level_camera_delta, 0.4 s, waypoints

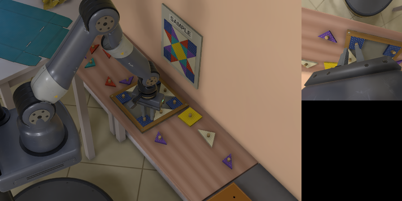R -24 1442 1179, 0 100 1, -91 0 42, 23. Base. Camera 1496, -1 76 65, 100 1 0

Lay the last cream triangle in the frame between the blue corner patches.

R649494455499544500501 B500500500
